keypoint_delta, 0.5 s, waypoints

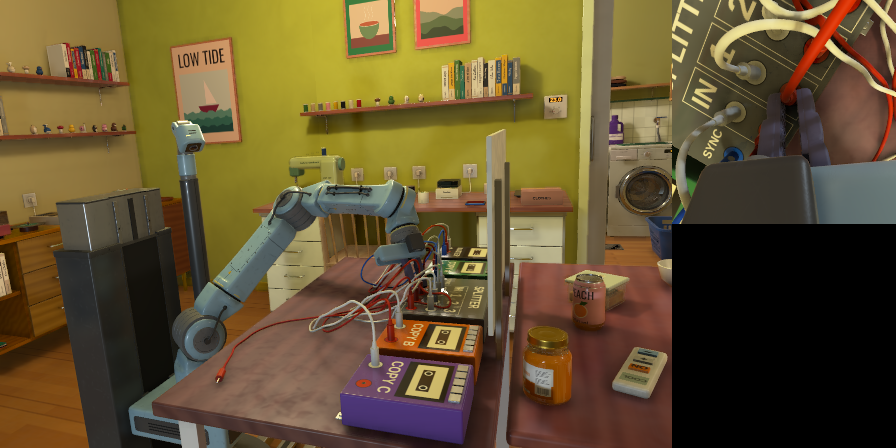R 155 324 993, 18 82 -55, -95 -1 -33, 11. Base. Camera 392, -1 19 98, 100 7 0

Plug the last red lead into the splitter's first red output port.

R500497500514502507486502497 B500499500
